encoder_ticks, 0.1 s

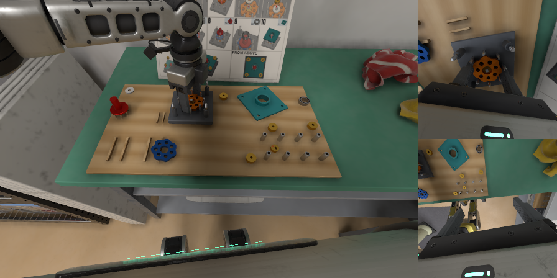R joints -3 120 35 105 -51 108 -148, 314 -344 333, 0 0 -100, 0 -100 0, 110. L joints 93 10 -100 76 95 -82 126, 481 2 46, 0 0 -100, 87 -50 0, 61. Torso joints 379. Base. Head -6 56. Camera 111 -7 390, 56 -6 -83, -11 -99 0
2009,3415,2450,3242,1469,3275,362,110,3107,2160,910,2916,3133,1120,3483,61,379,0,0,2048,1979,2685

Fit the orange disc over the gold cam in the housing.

2010,3414,2449,3242,1469,3275,362,110,3100,2160,907,2917,3128,1126,3484,51,379,0,0,2048,1978,2685
